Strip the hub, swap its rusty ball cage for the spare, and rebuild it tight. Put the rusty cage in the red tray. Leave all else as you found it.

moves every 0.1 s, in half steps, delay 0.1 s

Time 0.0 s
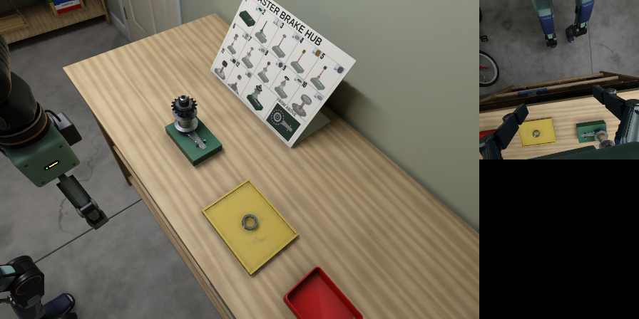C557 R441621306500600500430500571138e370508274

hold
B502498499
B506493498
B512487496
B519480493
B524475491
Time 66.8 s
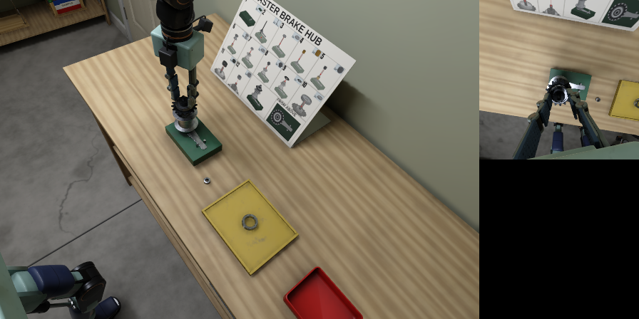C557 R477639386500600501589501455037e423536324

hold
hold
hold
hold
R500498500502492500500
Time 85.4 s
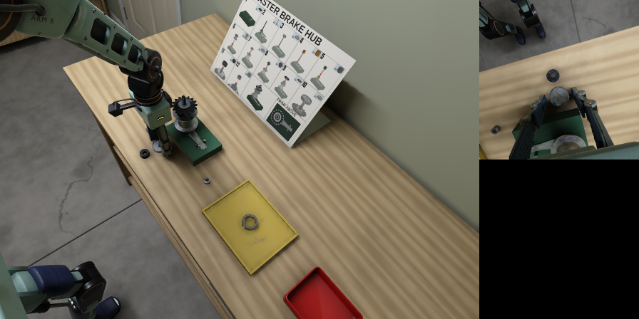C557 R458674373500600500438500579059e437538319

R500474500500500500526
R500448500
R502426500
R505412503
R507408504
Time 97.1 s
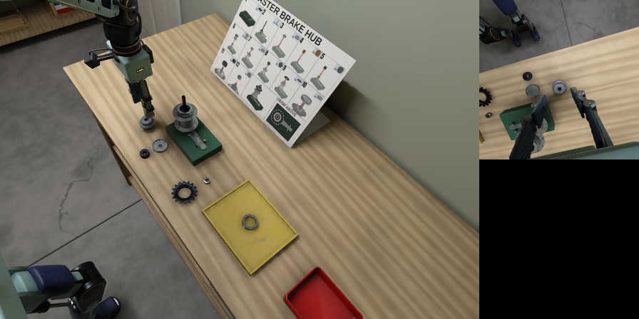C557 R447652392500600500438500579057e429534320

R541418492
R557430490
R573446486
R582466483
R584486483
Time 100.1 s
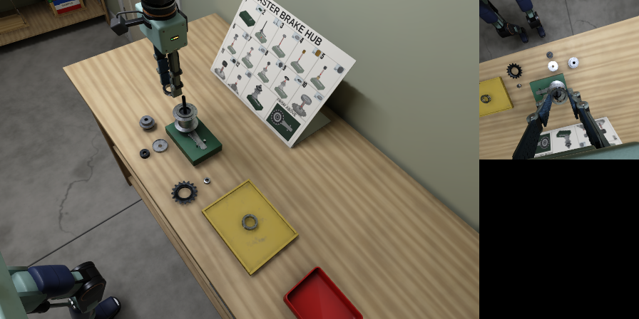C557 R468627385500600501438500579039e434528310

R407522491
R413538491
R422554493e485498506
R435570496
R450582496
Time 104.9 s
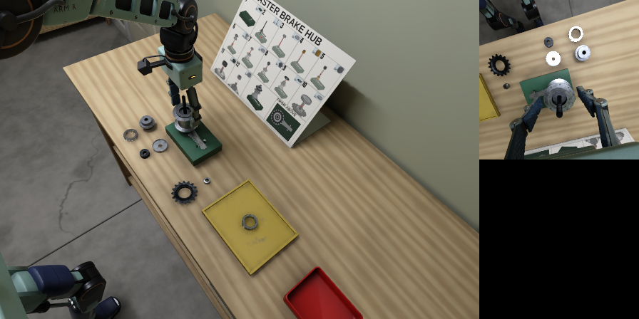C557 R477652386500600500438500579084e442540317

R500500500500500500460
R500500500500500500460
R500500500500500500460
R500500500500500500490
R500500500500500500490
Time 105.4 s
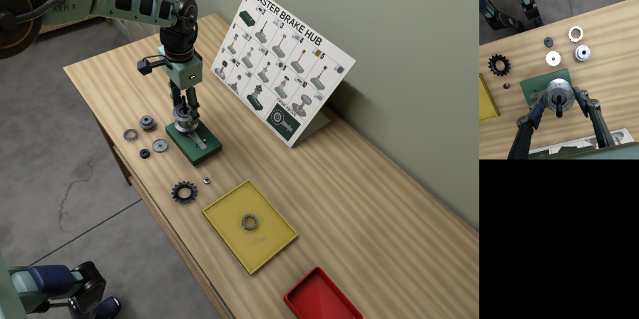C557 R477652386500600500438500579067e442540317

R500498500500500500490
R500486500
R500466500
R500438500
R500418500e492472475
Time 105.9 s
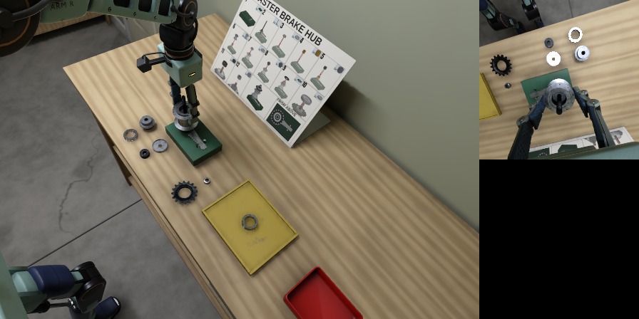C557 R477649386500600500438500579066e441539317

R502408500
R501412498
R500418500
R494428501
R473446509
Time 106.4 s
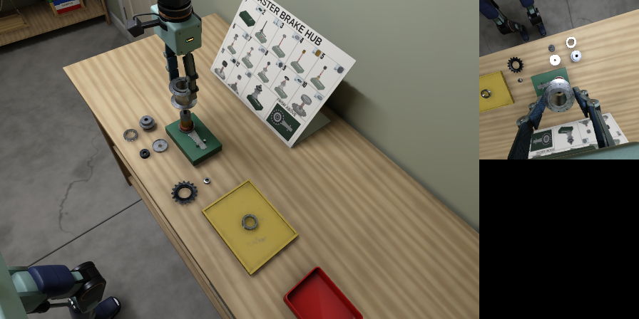C557 R477626386500600500438500579066e438532311

R447464520
R421482530
R405496539
R401510540
R400522538
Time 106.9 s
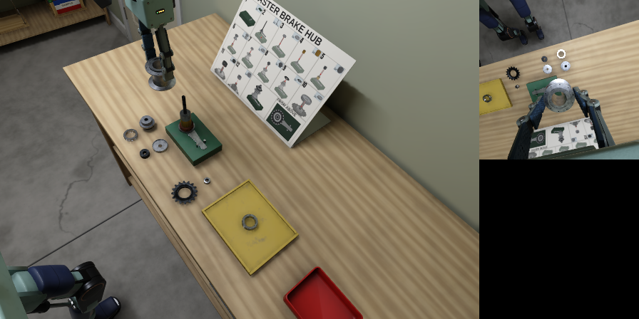C557 R461618392500600500438500579066e430528312

R406536536
R412550535
R425566529
R438578524
R453592518
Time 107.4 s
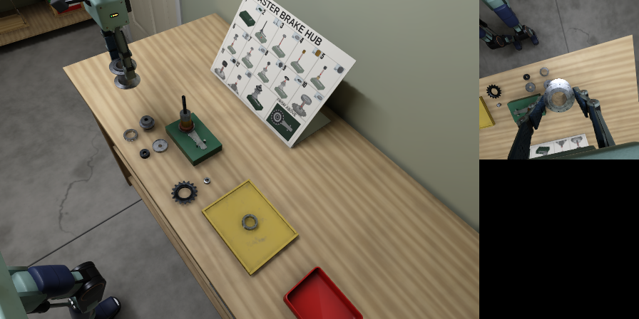C557 R436630402500600500438500579066e422531320

R468598512
R481600507
R490594502
R499570502
R500544500
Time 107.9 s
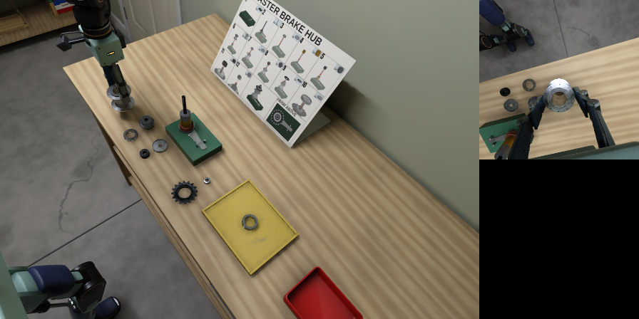C557 R427657405500600500438500579066e420542330

R500522500
R500512498500500500515
hold
hold
R498500500
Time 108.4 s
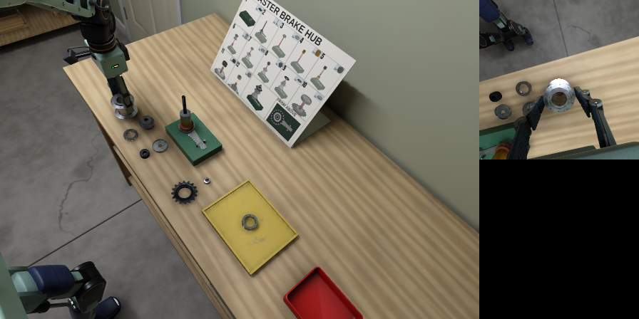C557 R428664405500600500438500579078e421545332

hold
hold
hold
R500478500
R502452500500500500465
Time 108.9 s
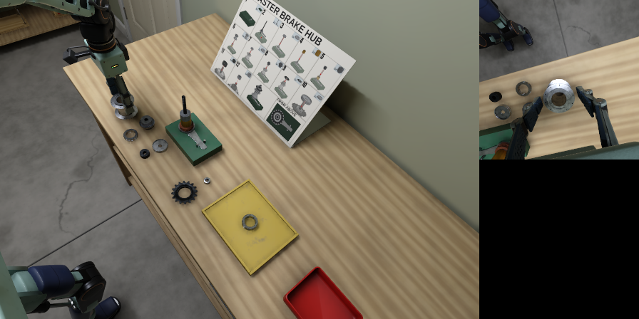C557 R427664405500600500438500579082e421545332

R505426497
R513412493
R528410489500500500500
R543418483
R560432477
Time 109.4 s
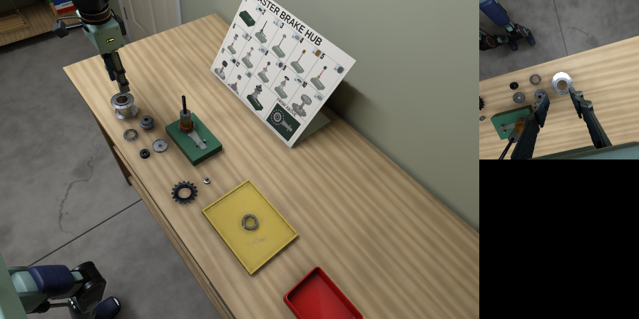C557 R432642403500600501438500579047e420536325

R572444474e531480467
R581458469e536488470
R586472466
R590482465
R589490467
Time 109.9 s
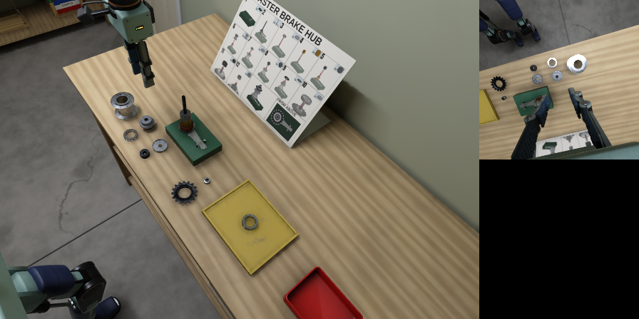C557 R453630395500600500438500579047e428530316

R591498467
R584506466
R567514473
R549526481
R525550492
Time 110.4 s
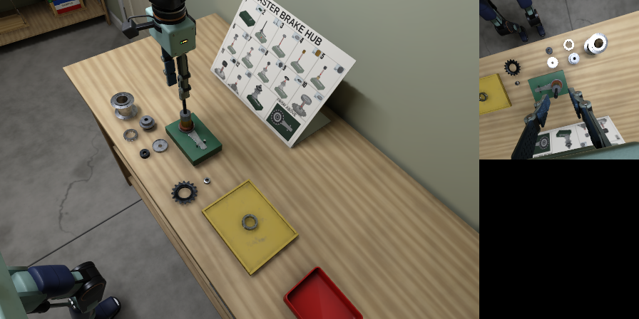C557 R475631387499600500438499579047e437532312

R510574498
R500582500
R498580500
R500562500
R500538502
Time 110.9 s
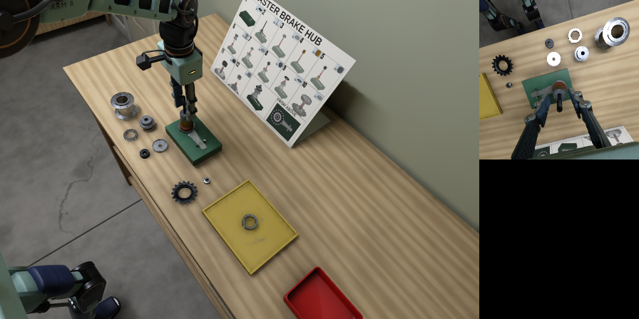C557 R477651386500600500438500579047e442539316

R500516500
hold
hold
hold
R500500500500500500460
R500500500500500500460
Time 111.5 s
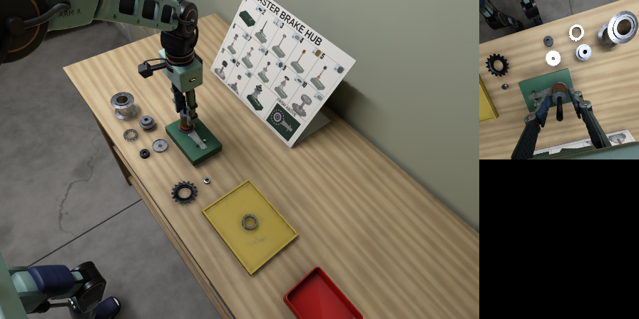C557 R477654386500600500438500579047e443541317

R500500500500500500460
R500500500500500500461
hold
hold
R500490500
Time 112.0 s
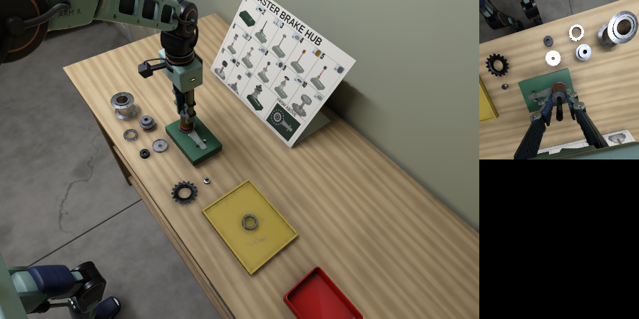C557 R477654386500600500438500579030e443541317

R500472500
R500446500
R500422500
R500408500
R500408500
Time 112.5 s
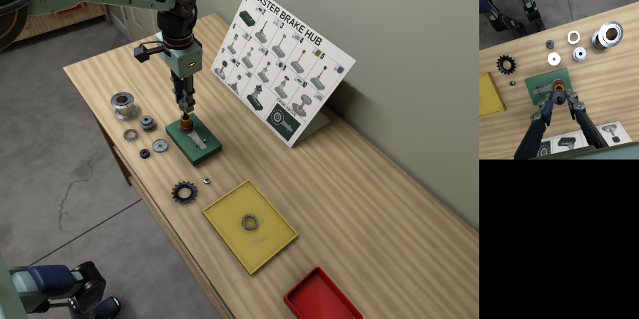C557 R477641386500600500438500579030e441537315

R497424488
R492448467
R486478444
R481504424
R480532421
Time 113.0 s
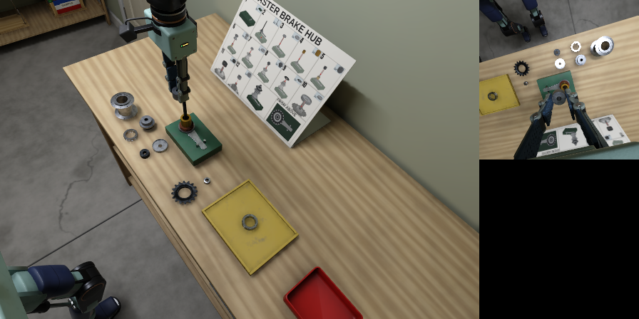C557 R475627377500600501438500579030e436527306

R482554428
R486574444
R490584461
R493592473
R496592483
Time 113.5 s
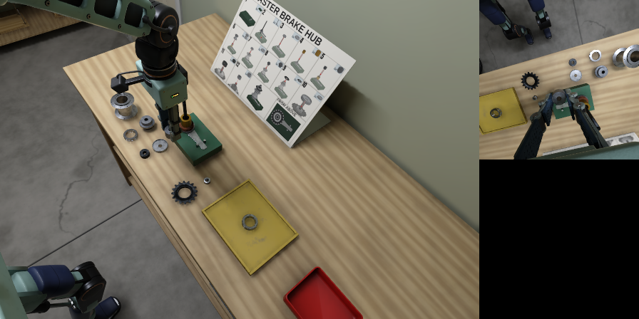C557 R471645361500600500438500579030e435522300

R497594488
R499588494
R500576498e527536526
R498556500e521528519
R500536500
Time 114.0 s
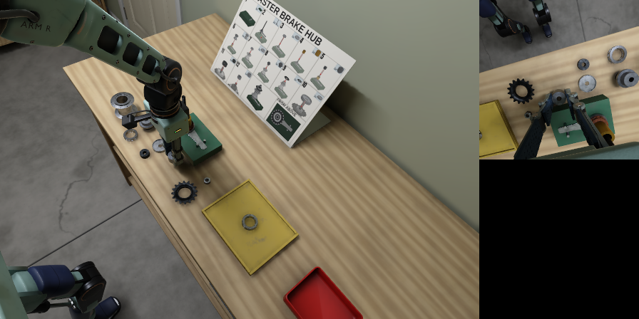C557 R471669359500600500438500579030e442532308

R500518500
R500506500502500500515
hold
hold
hold
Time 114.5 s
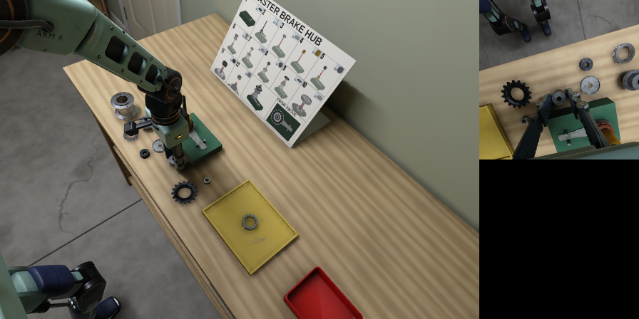C557 R471672359500600501438499579044e444534309

hold
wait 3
R500480500
R500454500500500500503
R500424502
R501404504
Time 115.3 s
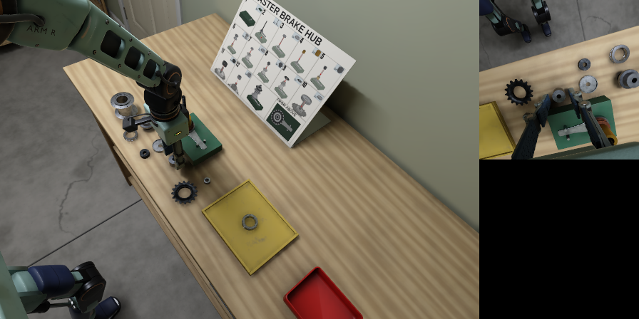C557 R471667359500600501438499579045e442531307

R503392512498500500500
R505392521
R510396541
R514408556
R519434576
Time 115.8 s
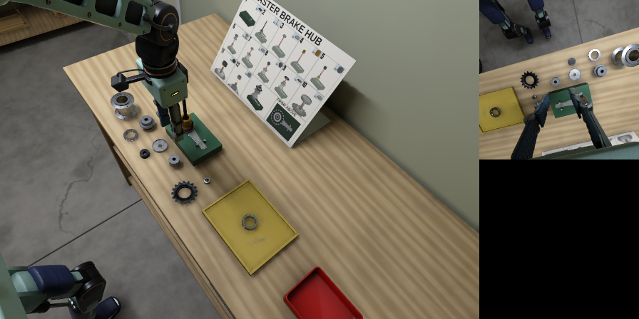C557 R472639364500600501438500579048e435522299

R523460591
R522496585
R517526566
R511554536
R503570514
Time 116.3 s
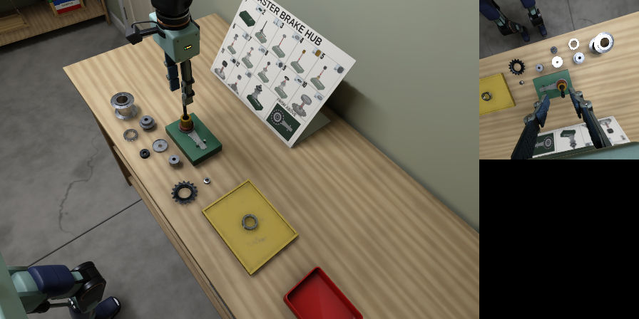C557 R476632385499600499438500579048e438532311

R500580502
R500582500
R500578500
R500566500
R500546500
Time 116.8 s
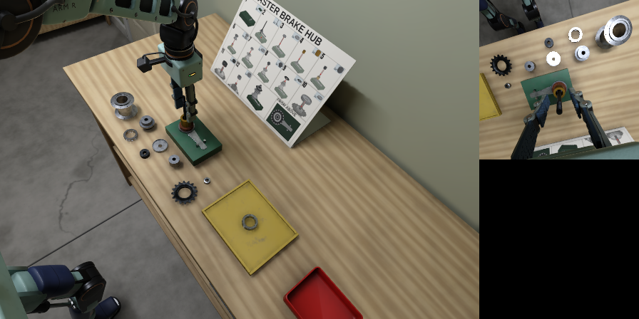C557 R477653386500600500438500579048e442540317

R500526500
R500512500
hold
hold
hold
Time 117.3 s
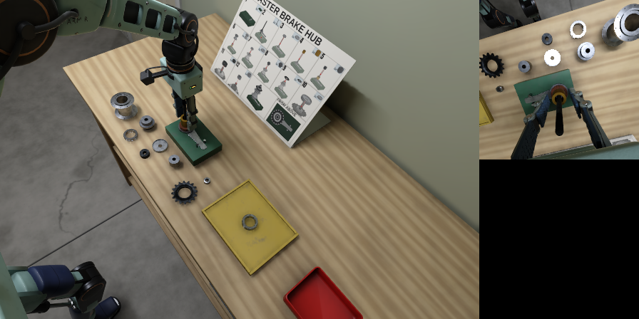C557 R477660386500600500438500579048e443543319

R500500500500500500460
R500500500500500500460
R500500500500500500460
R500500500500500500460
hold
hold
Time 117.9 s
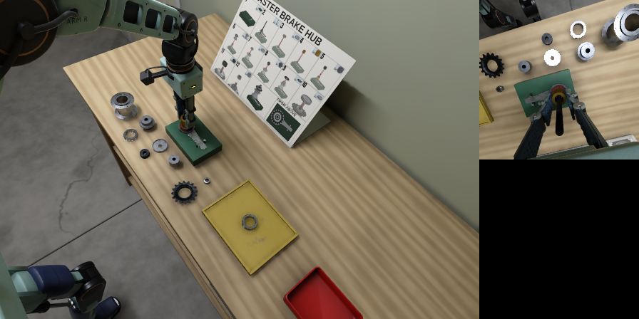C557 R477660386500600500438500579030e443543319

R500492500
R500480500
R500458500
R500434500
R500416500
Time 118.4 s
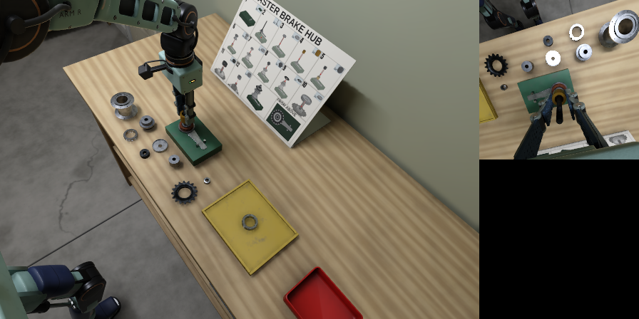C557 R477653386500600500438500579030e442541318

R500416498
R500420500
R500422500
R494436485
R482454463
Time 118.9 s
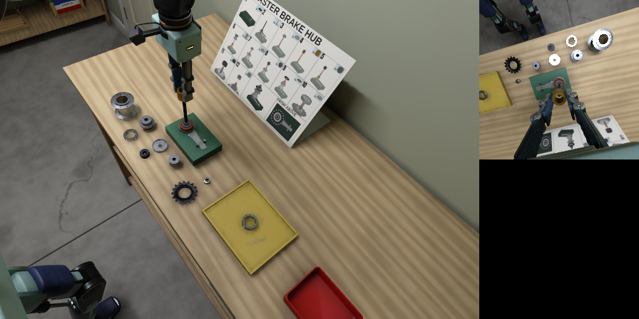C557 R477631386500600500438500579030e438533312

R470478438
R458498416e471444435
R456520408
R459542411
R464566424
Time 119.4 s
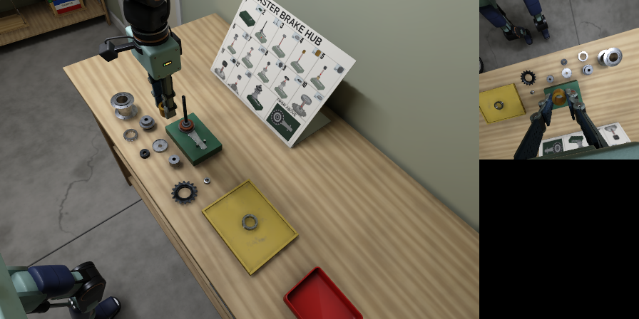C557 R468630366500600501438500579030e431520298

R473582441
R481592457
R486600470
R489604482
R496598491
